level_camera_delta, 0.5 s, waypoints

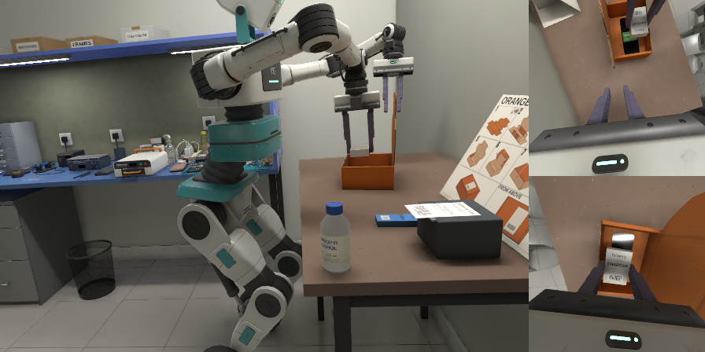R 277 201 1093, 4 100 -2, 95 -4 -30, 54. L 432 100 1261, -10 96 -25, -95 -2 31, 30. Base. Camera 303, -2 23 97, 100 8 0

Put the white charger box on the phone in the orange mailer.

R505553498500500500497 L500500500 B500500500
